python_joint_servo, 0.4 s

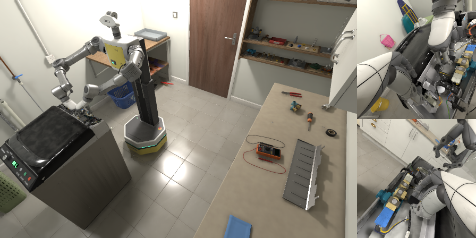R joints 64 40 -69 97 89 -52 -27, 625 -16 958, 0 0 -100, 2 100 0, 16, tips 16 36 133, 25 69 135, 6 68 135, -11 47 60. L joints 88 61 -107 118 41 -37 73, 637 130 1035, 0 -1 -100, -85 52 0, 16, tips 16 -28 123, 18 -73 124, 7 -47 80, -11 -43 71. Torso joints 821. Base. Camera 1074 1279 1928, -59 -41 -70, -54 84 -3
right.servo_j([1.112, 0.690, -1.198, 1.686, 1.552, -0.912, -0.468])
right.gripper.move(0.016)
right.move_thumb(0.016, 0.036, 0.133)
right.move_index(0.025, 0.069, 0.135)
right.move_middle(0.006, 0.068, 0.135)
right.move_ring(-0.011, 0.047, 0.060)
left.servo_j([1.531, 1.059, -1.862, 2.060, 0.723, -0.644, 1.275])
left.gripper.move(0.016)
left.move_thumb(0.016, -0.028, 0.123)
left.move_index(0.018, -0.073, 0.124)
left.move_middle(0.007, -0.047, 0.080)
left.move_ring(-0.011, -0.043, 0.071)
torso.move(0.821)
base.move(0.000, 0.000, 0.000)

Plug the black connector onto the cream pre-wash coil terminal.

right.servo_j([1.104, 0.689, -1.198, 1.689, 1.559, -0.912, -0.468])
right.gripper.move(0.001)
right.move_thumb(0.017, 0.060, 0.124)
right.move_index(0.024, 0.059, 0.131)
right.move_middle(0.006, 0.052, 0.128)
left.move_index(0.017, -0.073, 0.124)
left.move_middle(0.007, -0.047, 0.079)
